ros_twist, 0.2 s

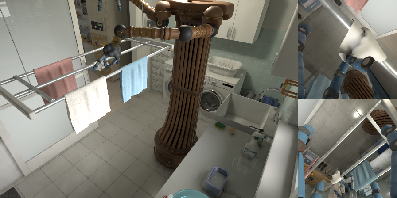R 517 -480 1922, 0 0 -100, 0 100 0, 195, tips 0 -110 179, 109 0 179, 0 109 179, -109 0 179. L 853 -201 1602, 17 -42 -89, -1 -91 42, 0, tips 0 11 180, 116 0 177, 1 -7 181, -116 0 177. Camera 1679 827 2177, -65 -51 -56, -61 79 0

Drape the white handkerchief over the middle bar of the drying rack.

right_twist: {linear: {x: 0.000, y: 0.000, z: 0.000}, angular: {x: 0.00, y: 0.00, z: 0.00}}
right_gripper: {position: 0.195}
right_thumb: {thumb_x: 0.000, thumb_y: 0.000, thumb_z: 0.000}
right_index: {index_x: 0.000, index_y: 0.000, index_z: 0.000}
right_middle: {middle_x: 0.000, middle_y: 0.000, middle_z: 0.000}
right_ring: {ring_x: 0.000, ring_y: 0.000, ring_z: 0.000}
left_twist: {linear: {x: 0.002, y: 0.008, z: -0.002}, angular: {x: 0.00, y: 0.00, z: 0.00}}
left_gripper: {position: 0.000}
left_thumb: {thumb_x: 0.000, thumb_y: 0.000, thumb_z: 0.000}
left_index: {index_x: 0.000, index_y: 0.000, index_z: 0.000}
left_middle: {middle_x: 0.000, middle_y: 0.000, middle_z: 0.000}
left_ring: {ring_x: 0.000, ring_y: 0.000, ring_z: 0.000}
